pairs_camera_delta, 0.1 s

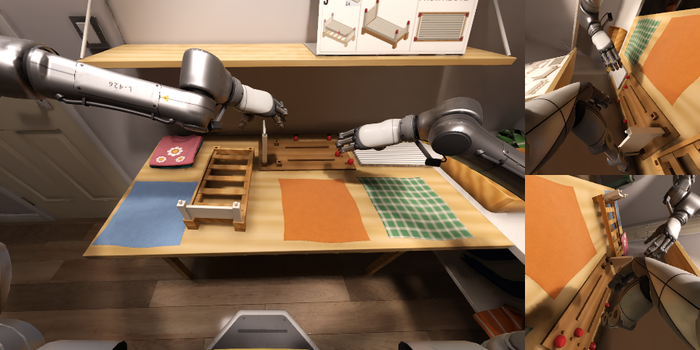R 294 -87 572, -1 5 100, -100 2 -1, 49, tips 13 18 134, 25 84 135, 7 84 135, -11 84 131. L -2 -154 542, 3 17 98, -99 11 1, 104, tips 9 10 133, 25 -112 135, 6 -113 135, -11 -113 131. Base. Head 0 45. Camera 1276, 0 -70 -71

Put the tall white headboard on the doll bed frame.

R: position x=+0 y=+0 z=+0 grip=-1 thumb thumb_x=+0 thumb_y=+0 thumb_z=+0 index index_x=+0 index_y=+0 index_z=+0 middle middle_x=+0 middle_y=-1 middle_z=+0 ring ring_x=+0 ring_y=+0 ring_z=+0 | L: position x=+0 y=-4 z=+1 rotation rx=+1.9 ry=-0.8 rz=+3.6 | base forward=+0 left=+0 turn_left=+0.0
